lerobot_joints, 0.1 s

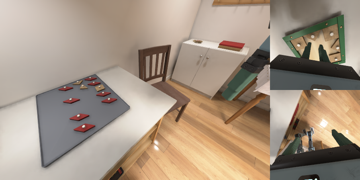R joints 151 58 -76 117 -58 114 -112, 385 -277 276, 0 0 -100, 0 -100 0, 110. L joints 128 112 -86 85 -92 97 -102, 241 739 73, 1 0 -100, 96 26 1, 26. Torso joints 292. Base. Head 0 41. Camera 233 1 420, 75 1 -66, 1 -100 0
{"right_j1.pos": 150.8, "right_j2.pos": 58.2, "right_j3.pos": -75.8, "right_j4.pos": 117.2, "right_j5.pos": -58.4, "right_j6.pos": 114.5, "right_j7.pos": -112.2, "right_grip.pos": 100, "left_j1.pos": 128.1, "left_j2.pos": 112.4, "left_j3.pos": -85.8, "left_j4.pos": 84.9, "left_j5.pos": -91.7, "left_j6.pos": 97.2, "left_j7.pos": -102.4, "left_grip.pos": 24, "t1.pos": 291.6, "forward.pos": 0.0, "left.pos": 0.0, "turn_left.pos": 0.0, "pan.pos": 0.5, "tilt.pos": 41.2}

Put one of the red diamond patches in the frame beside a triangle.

{"right_j1.pos": 150.7, "right_j2.pos": 58.2, "right_j3.pos": -75.8, "right_j4.pos": 117.2, "right_j5.pos": -58.5, "right_j6.pos": 114.5, "right_j7.pos": -112.2, "right_grip.pos": 100, "left_j1.pos": 126.8, "left_j2.pos": 109.5, "left_j3.pos": -84.3, "left_j4.pos": 90.4, "left_j5.pos": -90.5, "left_j6.pos": 98.1, "left_j7.pos": -93.0, "left_grip.pos": 24, "t1.pos": 291.8, "forward.pos": 0.0, "left.pos": -0.1, "turn_left.pos": 0.0, "pan.pos": 0.5, "tilt.pos": 41.2}
